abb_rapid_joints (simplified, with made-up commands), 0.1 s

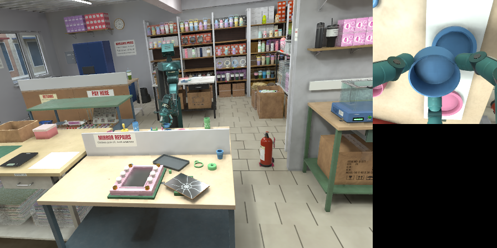R joints 32 20 126 -18 -108 -165, 388 -235 97, 0 0 -100, -51 86 0, 54, tips 0 -36 152, 30 17 152, -30 17 152. Torso joints 655. Base. Camera 2325 -854 827, -86 37 -35, 42 90 -9
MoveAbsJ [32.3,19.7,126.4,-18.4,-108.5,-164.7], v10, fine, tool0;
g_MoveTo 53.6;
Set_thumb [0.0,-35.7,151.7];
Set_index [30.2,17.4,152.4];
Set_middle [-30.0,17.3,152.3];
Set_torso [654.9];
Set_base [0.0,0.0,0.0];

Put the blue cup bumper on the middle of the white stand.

MoveAbsJ [32.7,12.6,129.7,-18.8,-105.1,-162.8], v300, fine, tool0;
g_MoveTo 38.9;
Set_thumb [0.0,-24.1,148.8];
Set_index [18.1,6.4,148.3];
Set_middle [-17.8,8.2,148.3];
Set_base [0.2,0.0,0.0];
